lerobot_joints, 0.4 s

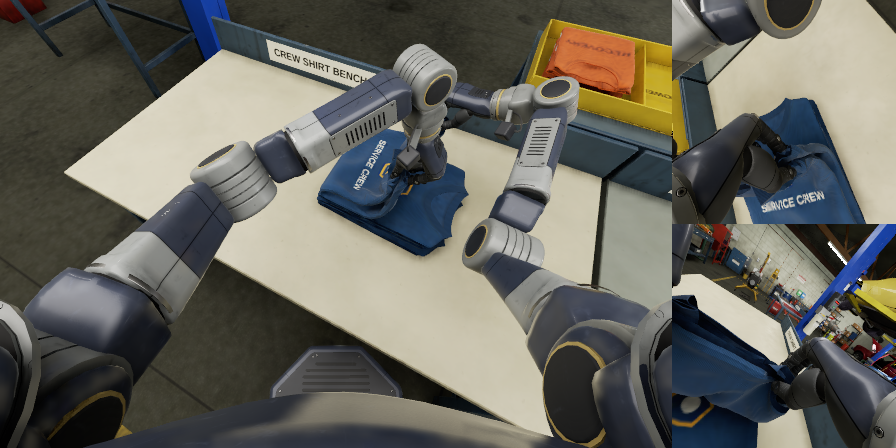R joints 17 50 12 54 52 -86 -70, 655 -238 199, 24 36 -90, 59 68 43, 4, tips 20 39 124, 22 60 127, 4 55 126, -13 50 122, -28 50 109. L joints -17 72 -58 55 59 -90 -45, 484 -144 200, 24 36 -90, 22 88 41, 5, tips 14 -28 124, 21 -47 125, 7 -49 125, -12 -46 121, -28 -88 110. Torso joints 639. Base. Head 0 60. Camera 101 -2 683, 49 0 -87, 0 -100 0
{"right_j1.pos": 16.7, "right_j2.pos": 50.1, "right_j3.pos": 11.5, "right_j4.pos": 53.6, "right_j5.pos": 51.7, "right_j6.pos": -85.7, "right_j7.pos": -70.0, "right_grip.pos": 4, "right_thumb_x.pos": 20.1, "right_thumb_y.pos": 38.9, "right_thumb_z.pos": 123.6, "right_index_x.pos": 21.7, "right_index_y.pos": 60.1, "right_index_z.pos": 127.5, "right_middle_x.pos": 4.2, "right_middle_y.pos": 55.1, "right_middle_z.pos": 125.7, "right_ring_x.pos": -12.8, "right_ring_y.pos": 49.6, "right_ring_z.pos": 122.4, "right_little_x.pos": -27.6, "right_little_y.pos": 49.7, "right_little_z.pos": 109.4, "left_j1.pos": -17.1, "left_j2.pos": 71.7, "left_j3.pos": -57.9, "left_j4.pos": 55.4, "left_j5.pos": 59.3, "left_j6.pos": -89.6, "left_j7.pos": -45.0, "left_grip.pos": 5, "left_thumb_x.pos": 14.1, "left_thumb_y.pos": -28.2, "left_thumb_z.pos": 124.5, "left_index_x.pos": 20.9, "left_index_y.pos": -47.2, "left_index_z.pos": 124.6, "left_middle_x.pos": 7.0, "left_middle_y.pos": -48.6, "left_middle_z.pos": 124.9, "left_ring_x.pos": -12.1, "left_ring_y.pos": -46.1, "left_ring_z.pos": 121.2, "left_little_x.pos": -27.8, "left_little_y.pos": -87.7, "left_little_z.pos": 109.7, "t1.pos": 639.5, "forward.pos": 0.0, "left.pos": 0.0, "turn_left.pos": 0.0, "pan.pos": -0.1, "tilt.pos": 60.2}

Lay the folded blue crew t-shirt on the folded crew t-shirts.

{"right_j1.pos": 20.0, "right_j2.pos": 48.3, "right_j3.pos": 13.9, "right_j4.pos": 48.8, "right_j5.pos": 55.1, "right_j6.pos": -86.4, "right_j7.pos": -76.9, "right_grip.pos": 0, "right_thumb_x.pos": 20.4, "right_thumb_y.pos": 74.0, "right_thumb_z.pos": 104.6, "right_index_x.pos": 19.1, "right_index_y.pos": 32.2, "right_index_z.pos": 115.2, "right_middle_x.pos": 4.9, "right_middle_y.pos": 44.0, "right_middle_z.pos": 119.9, "right_ring_x.pos": -12.8, "right_ring_y.pos": 48.2, "right_ring_z.pos": 121.1, "right_little_x.pos": -27.5, "right_little_y.pos": 49.7, "right_little_z.pos": 109.4, "left_j1.pos": -23.0, "left_j2.pos": 71.6, "left_j3.pos": -61.4, "left_j4.pos": 49.7, "left_j5.pos": 57.7, "left_j6.pos": -87.0, "left_j7.pos": -43.2, "left_grip.pos": 0, "left_thumb_x.pos": 19.4, "left_thumb_y.pos": -67.5, "left_thumb_z.pos": 106.3, "left_index_x.pos": 18.4, "left_index_y.pos": -26.8, "left_index_z.pos": 114.2, "left_middle_x.pos": 5.3, "left_middle_y.pos": -39.4, "left_middle_z.pos": 119.9, "left_ring_x.pos": -11.0, "left_ring_y.pos": -42.8, "left_ring_z.pos": 119.2, "left_little_x.pos": -27.6, "left_little_y.pos": -88.6, "left_little_z.pos": 109.7, "t1.pos": 640.8, "forward.pos": 0.1, "left.pos": 0.2, "turn_left.pos": 0.0, "pan.pos": -0.1, "tilt.pos": 60.1}
